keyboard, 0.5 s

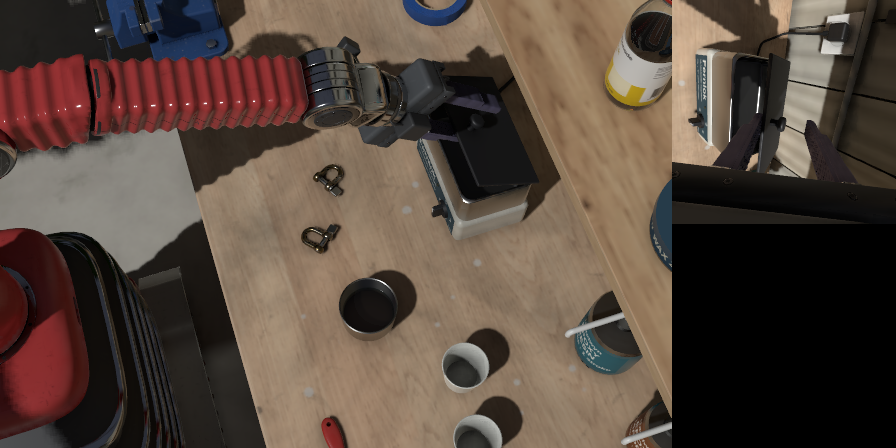R 150 1111 624, 70 68 23, 65 -73 20, 61. Camera 1327, -3 92 39, 100 3 0

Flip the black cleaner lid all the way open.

> d46 r34 w14 i1 l6 x6
